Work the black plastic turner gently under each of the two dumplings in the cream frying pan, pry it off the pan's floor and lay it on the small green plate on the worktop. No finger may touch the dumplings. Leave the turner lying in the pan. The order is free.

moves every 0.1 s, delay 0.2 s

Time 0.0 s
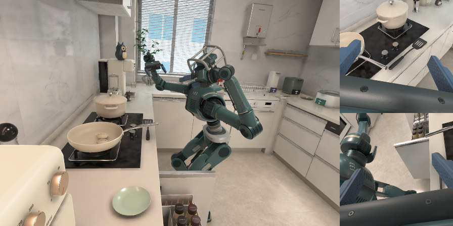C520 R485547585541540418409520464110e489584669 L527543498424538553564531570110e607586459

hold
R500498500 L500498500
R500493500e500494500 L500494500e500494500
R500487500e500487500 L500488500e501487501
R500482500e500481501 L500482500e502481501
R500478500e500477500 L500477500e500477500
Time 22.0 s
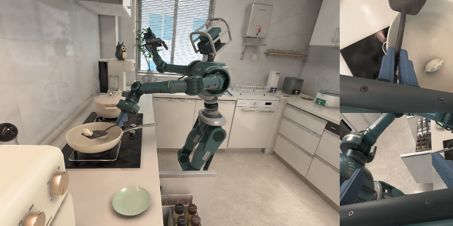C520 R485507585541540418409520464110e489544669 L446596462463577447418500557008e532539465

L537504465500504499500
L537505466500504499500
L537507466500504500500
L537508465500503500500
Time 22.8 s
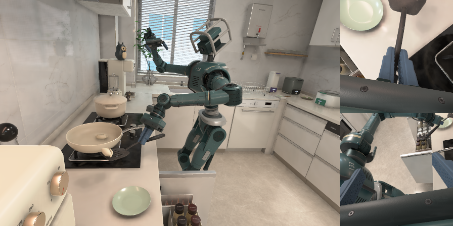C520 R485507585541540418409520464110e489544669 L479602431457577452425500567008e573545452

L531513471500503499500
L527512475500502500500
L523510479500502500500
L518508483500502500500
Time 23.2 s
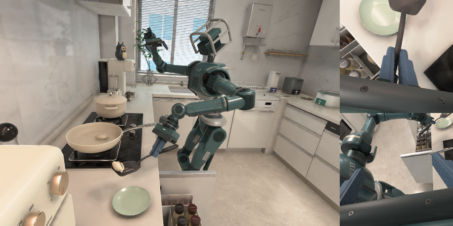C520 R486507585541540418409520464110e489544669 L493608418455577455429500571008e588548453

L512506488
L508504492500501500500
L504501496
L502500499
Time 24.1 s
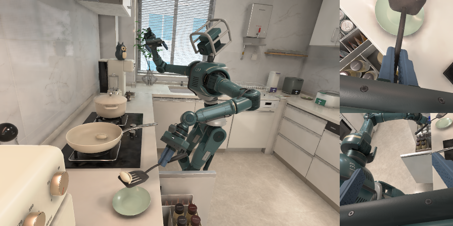C520 R485507585541540418409520464110e489544669 L501612410454577456431500573008e595549455

L507534505505500496500
L506523504506500494500
L502509502506500493500
L500500500506500493500
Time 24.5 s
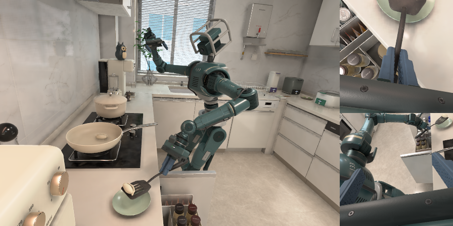C520 R485507585541540418409520464110e489544669 L504625412457581460431500573008e592548454

L499496499506500494500
L499496499505500495500
L498496499504500495500
L498496498504500495500
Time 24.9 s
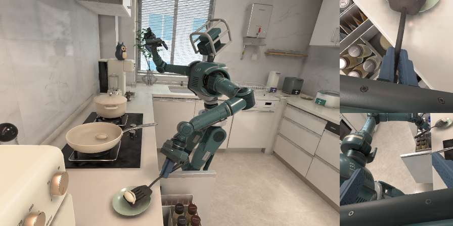C520 R485507585541540418409520464110e489544669 L504627412466588468431500573008e587548453

L498495498504500496500
L499495498504500496500
L498494498504500496500
L498494498504500496500
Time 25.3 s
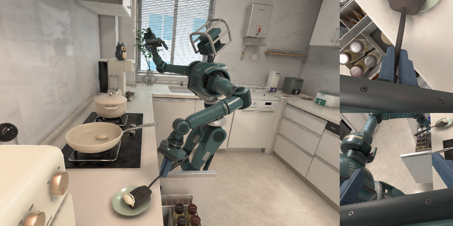C520 R485507585541540418409520464110e489544669 L503625412473593474432500573008e583547452

L498493498504500496500
L498493498504500495500
L498493499504500495500
L499492499504500495500
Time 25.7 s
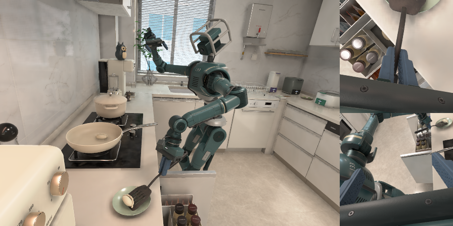C520 R485507585541540418409520464110e489544669 L503622411479596480432500573008e579547452

L500491499505500495500
L501488500506500494500
L502484502506500493500
L502479503506500493500
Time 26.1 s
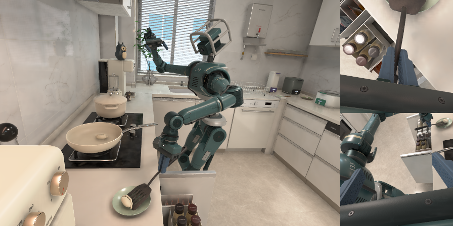C520 R485507585541540418409520464110e489544669 L502619410486598487432500573008e574546452

L503477503506500494500
L502485502504500496500
hold
hold
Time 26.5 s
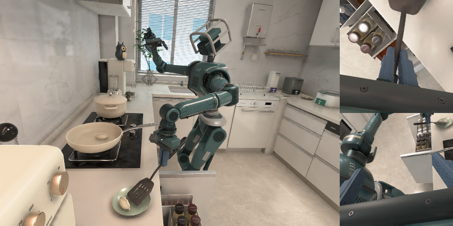C520 R485507585541540418409520464110e489544669 L503610411496600496432500573008e569545452

hold
hold
L498486502
L495472507500499499500
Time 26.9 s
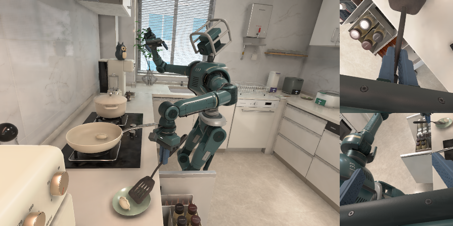C520 R485507585541540418409520464110e489544669 L503609412497600498432500573008e568544452

L488466518501498499500e495491501
L480466529502497498500e489488502
L475468535502497498500
L474472538502497498500
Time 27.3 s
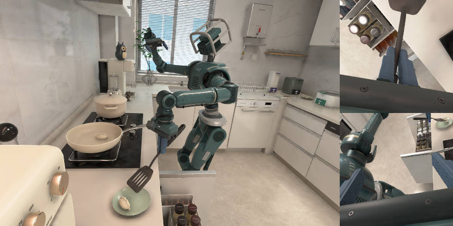C520 R486507585541540418409520464110e489544669 L499598417498600499430500572008e567542452

L473475540503497498500
L472478541503496498500
L470481542503496498500
L470484542503496498500
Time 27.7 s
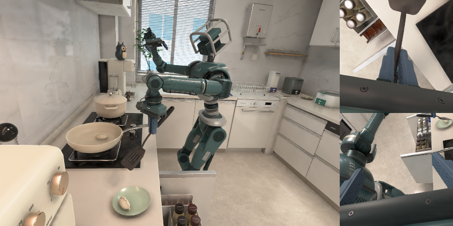C520 R486507585541540418409520464110e489544669 L488586434502600502427500568008e560538453

L470486542503496498500
L470488543503496498500e469487513
L469490544503496498500e467486516
L468491544503496498500
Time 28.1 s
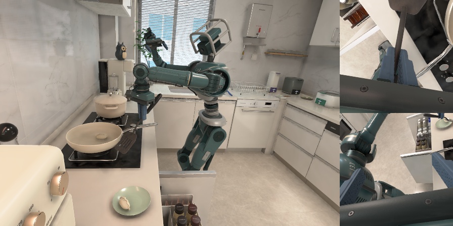C520 R485507585541540418409520464110e489544669 L475579453505600506423500563008e548533457

L469493543503496498500
L469494543503496498500
L469494544504496498500
L468494544504496498500
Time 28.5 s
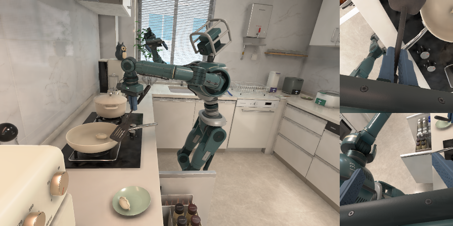C520 R485507585541540418409520464110e489544669 L461575472508599511419500558008e533529465

L468494544503496499500
L468495544503496499500
L468499543503496498500
L470506541503496498500
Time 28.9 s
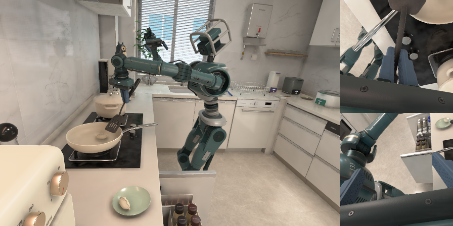C520 R485507585541540418409520464110e489544669 L447572492510598517415500553008e518528479

L477520531502497499500
L485532519501498500500
L493534508
L498528503
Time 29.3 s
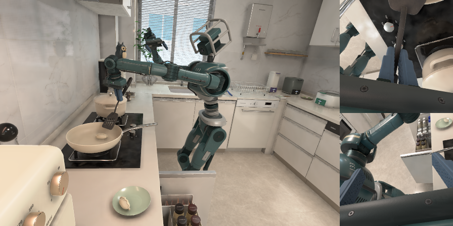C520 R485507585541540418409520464110e489544669 L436578508512597521413500549008e505531497

L500516500
hold
hold
L500499500
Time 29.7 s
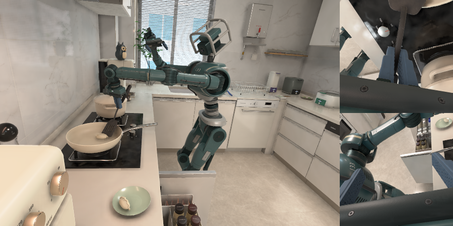C520 R485507585541540418409520464110e489544669 L435588509512597521412500548008e503537498

hold
L500501500
L500503500
L500504500
L500504500
L500504500
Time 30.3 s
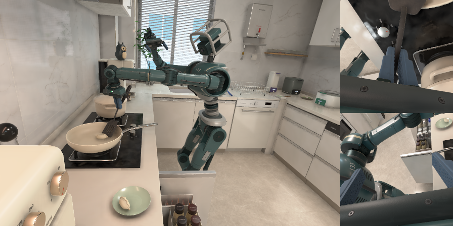C520 R485507585541540418409520464110e489544669 L435589509512597521412500548008e503537498

L500504500
L500504500
L500499500
hold
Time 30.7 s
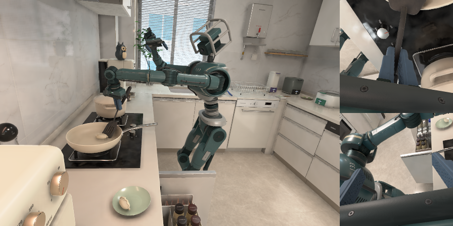C520 R486507585541540418409520464110e489544669 L435590509511597521412500548008e503538498

hold
hold
hold
hold
L500502499499500501500
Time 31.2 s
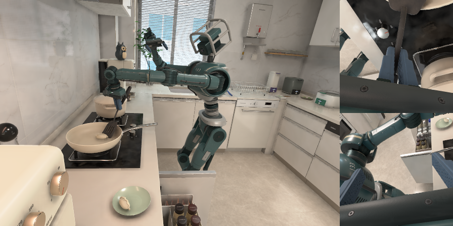C520 R485507585541540418409520464110e489544669 L435590509512597521412500548008e503538498

L499504498497500502500
L499506497495500502500
L499508497494500503500
L500511497492500504500
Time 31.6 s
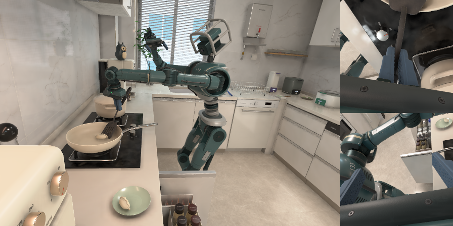C520 R485507585541540418409520464110e489544669 L434591509510598518412500548008e504538497

L501514498489501505500
L500518497487501507500
L498521496486501508500
L497521492487501508500
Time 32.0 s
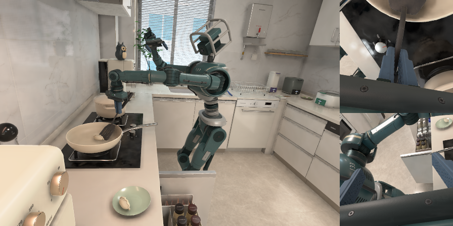C520 R485507585541540418409520464110e489544669 L434597507502600503413500549008e506537493

L496519489489502507500
L495515485491502505500
L494512483493502504500
L492508481496502502500
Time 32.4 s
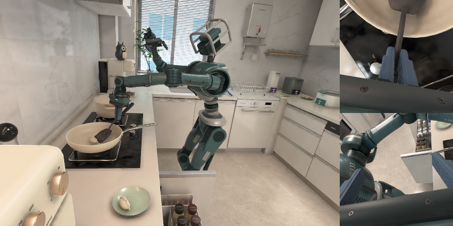C520 R485507585541540418409520464110e489544669 L433605503490598484414500551008e508537490

L492505480497502501500
L492506481497502501500
L493507482497502502500
L493506484497502502500
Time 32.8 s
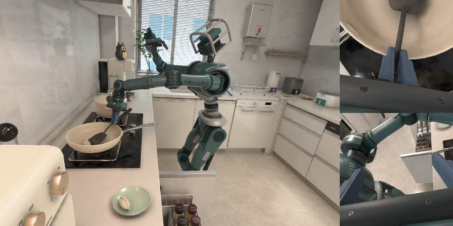C520 R485507585541540418409520464110e489544669 L429609495486596477416500554008e508539489

L493505484498501501500
L493504487499501501500
L494503490
L495502492500500500500
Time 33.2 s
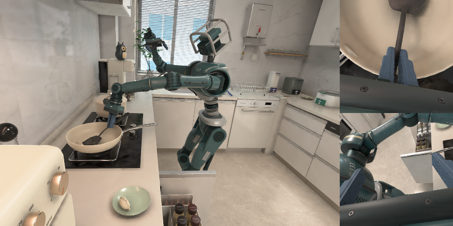C520 R486507585541540418409520464110e489544669 L426611488482595473417500555008e507541490

L495502493
L496502494
L497501495
L498500497500500500500
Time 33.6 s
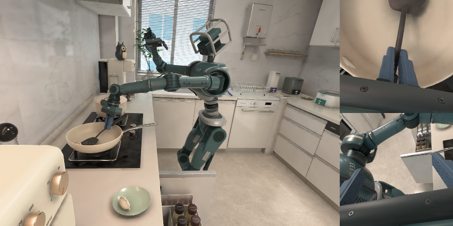C520 R486507585541540418409520464110e489544669 L423611484481594472417500556008e506543491

L500499500499500500500
L500498500498500501500
L499498499498500502500
L497499496497500502500
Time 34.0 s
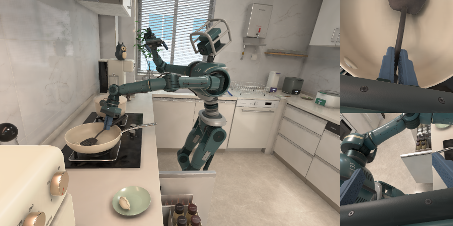C520 R485507585541540418409520464110e489544669 L423612483481594471417500556008e506544492

L496499493497500502500
L495499493497500502500
L496499493497500502500
L497499496496500502500
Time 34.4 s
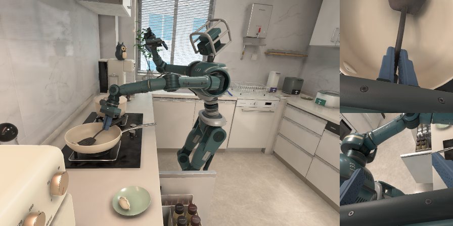C520 R485507585541540418409520464110e489544669 L422611481478592468417500556008e506543492

L498498497496500503500
L499496499494500504500
L500495501493500505500
L502494503492500505500
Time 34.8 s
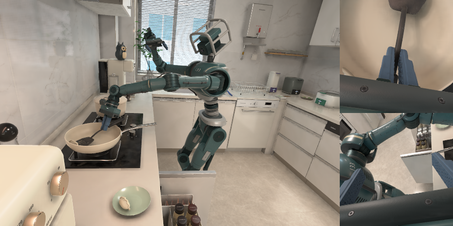C520 R485507585541540418409520464110e489544669 L420611479475589462417500556008e506543492

L503493504492500505500
L503490505493500505500
L503488505495500504500
L503490503496500502500
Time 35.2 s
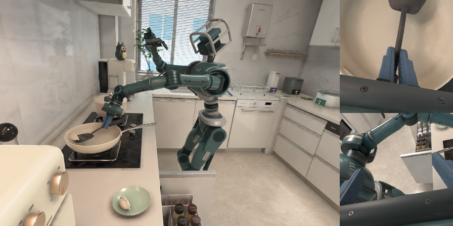C520 R485507585541540418409520464110e489544669 L421608481468582452417500556008e507539490

L502493502497500501500
L500496501
hold
hold
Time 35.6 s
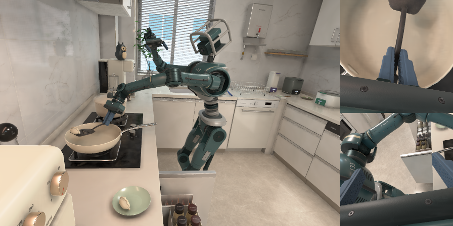C520 R485507585541540418409520464110e489544669 L422604482465578448417500556008e508536489

hold
L503496498e503493498
L507492495500501501500e507491491
L511489490e513493483
L516488486500501500500e517496478
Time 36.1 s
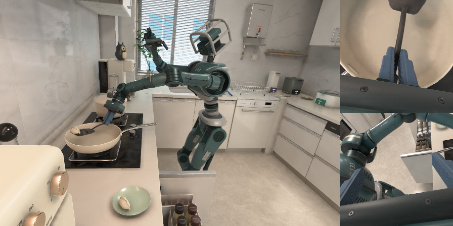C520 R485507585541540418409520464110e489544669 L422603482466578448417500556008e508535489

L521487481499502500500e522494474
L527489477499502500500
L532492472500502500500
L536497468500503500500e540501466
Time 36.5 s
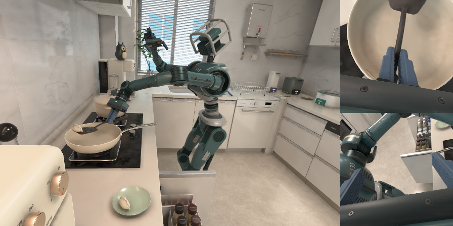C520 R485507585541540418409520464110e489544669 L429598476464578448418500558008e516532480

L538499466500503500500e544509466
L538500466500503500500
L538501466500503500500
L538502467499503500500
